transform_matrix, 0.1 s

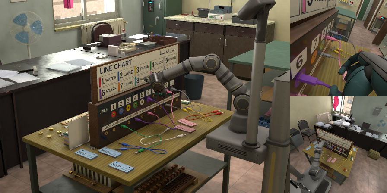R 565 78 179, 47 -10 -88, -21 -98 0, 16, tips 13 19 91, 14 59 92, 5 37 59. Base. Camera -739 1845 942, 59 -74 -32, -79 -62 -1
matrix: 0.857 -0.210 0.470 0.565 -0.184 -0.978 -0.101 0.078 0.481 0.000 -0.877 0.179; gripper: 0.016; thumb: 0.013 0.019 0.091; index: 0.014 0.059 0.092; middle: 0.005 0.037 0.059
base: 0.000 0.000 0.000

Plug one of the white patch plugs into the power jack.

matrix: 0.807 -0.384 0.448 0.531 -0.333 -0.923 -0.192 0.075 0.488 0.006 -0.873 0.185; thumb: 0.014 0.020 0.091; index: 0.013 0.059 0.092; middle: 0.005 0.036 0.063
